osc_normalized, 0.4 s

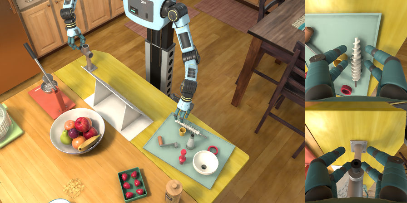R 409 -291 139, 12 33 -94, -99 13 -8, 42, tips 19 -29 131, 19 29 131, -19 17 130, -19 -17 130. L 437 539 69, 21 1 -98, -98 -4 -21, 36, tips 19 26 131, 19 -26 131, -19 -26 131, -19 27 131. Base. Camera 1296 966 1360, -51 -37 -77, -60 80 1

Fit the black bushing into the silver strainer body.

[0.002, 0.003, -0.005, 0.052, -0.016, -0.002, 0.24, 0.000, 0.000, 0.000, 0.000, 0.000, 0.000, 0.000, 0.000, 0.000, 0.000, 0.000, 0.000, 0.000, 0.000, 0.000, 0.000, 0.000, 0.000, 0.36, 0.000, 0.000, 0.000, 0.000, 0.000, 0.000, 0.000, 0.000, 0.000, 0.000, 0.000, 0.000, 0.000, 0.000, 0.000]
